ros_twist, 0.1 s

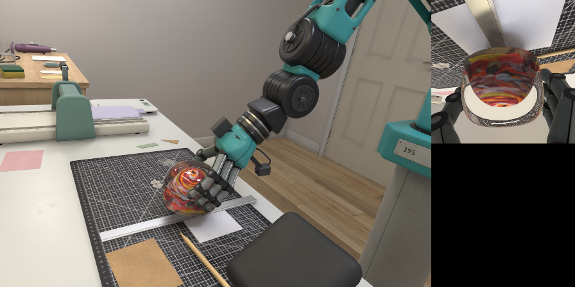R 638 -119 71, 67 -13 -73, 19 98 0, 87, tips 0 -52 122, 19 49 123, 0 50 124, -19 46 123. Camera 856 262 325, -51 -78 -37, -85 51 12

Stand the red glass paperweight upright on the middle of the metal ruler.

twist: {linear: {x: -0.001, y: 0.002, z: -0.028}, angular: {x: 0.00, y: 0.00, z: 0.00}}
gripper: {position: 0.073}
thumb: {thumb_x: 0.000, thumb_y: 0.000, thumb_z: 0.000}
index: {index_x: 0.000, index_y: 0.000, index_z: 0.000}
middle: {middle_x: 0.000, middle_y: 0.000, middle_z: 0.000}
ring: {ring_x: 0.000, ring_y: 0.000, ring_z: 0.000}
